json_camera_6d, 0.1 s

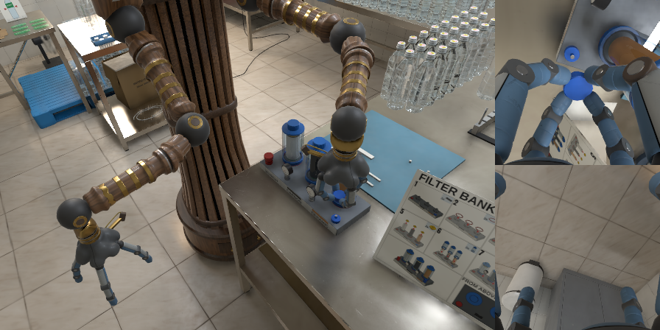R -427 330 1056, 8 72 69, 26 65 -71, 195, tips 0 -110 179, 109 0 179, 0 109 179, -109 0 179. L 271 86 974, 14 64 75, -23 -72 66, 29, tips 0 25 177, 24 0 177, 0 -23 177, -24 0 177. Base. Camera 924, -8 -72 -69
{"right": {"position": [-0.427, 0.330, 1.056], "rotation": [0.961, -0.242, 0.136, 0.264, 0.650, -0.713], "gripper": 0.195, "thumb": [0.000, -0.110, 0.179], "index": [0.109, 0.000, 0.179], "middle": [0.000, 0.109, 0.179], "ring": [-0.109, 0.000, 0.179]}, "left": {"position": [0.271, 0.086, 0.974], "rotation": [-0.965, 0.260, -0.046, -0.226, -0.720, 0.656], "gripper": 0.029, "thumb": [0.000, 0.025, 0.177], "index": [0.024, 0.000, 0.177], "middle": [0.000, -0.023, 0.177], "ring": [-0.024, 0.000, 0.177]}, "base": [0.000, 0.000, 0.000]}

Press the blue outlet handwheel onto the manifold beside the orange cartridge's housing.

{"right": {"position": [-0.428, 0.330, 1.056], "rotation": [0.961, -0.242, 0.136, 0.264, 0.651, -0.712], "gripper": 0.195, "thumb": [0.000, -0.110, 0.179], "index": [0.109, 0.000, 0.179], "middle": [0.000, 0.109, 0.179], "ring": [-0.109, 0.000, 0.179]}, "left": {"position": [0.276, 0.119, 1.006], "rotation": [-0.965, 0.258, -0.045, -0.222, -0.715, 0.662], "gripper": 0.014, "thumb": [0.000, 0.012, 0.171], "index": [0.007, 0.000, 0.167], "middle": [0.001, -0.003, 0.165], "ring": [-0.007, -0.001, 0.168]}, "base": [0.000, 0.000, 0.000]}
